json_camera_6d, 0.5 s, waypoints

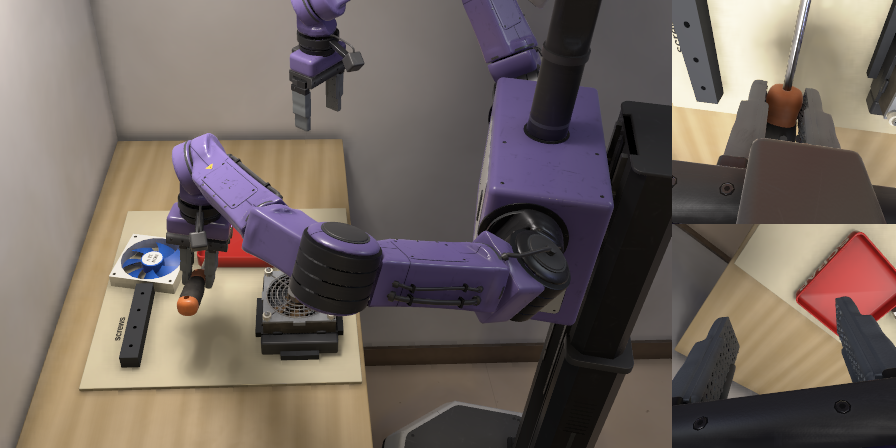R -31 -196 1275, -1 77 64, -62 50 -61, 75. L -223 85 1179, -13 83 55, 99 14 1, 27. Camera 948, 2 -77 -64
{"right": {"position": [-0.031, -0.196, 1.275], "rotation": [0.788, 0.398, -0.469, -0.615, 0.497, -0.612], "gripper": 0.075}, "left": {"position": [-0.223, 0.085, 1.179], "rotation": [0.070, -0.542, 0.838, 0.989, 0.145, 0.011], "gripper": 0.027}}

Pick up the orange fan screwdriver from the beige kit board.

{"right": {"position": [-0.142, -0.245, 1.289], "rotation": [0.201, 0.628, -0.752, -0.979, 0.112, -0.168], "gripper": 0.061}, "left": {"position": [-0.198, -0.010, 1.198], "rotation": [0.317, 0.009, 0.948, 0.736, 0.629, -0.252], "gripper": 0.000}}
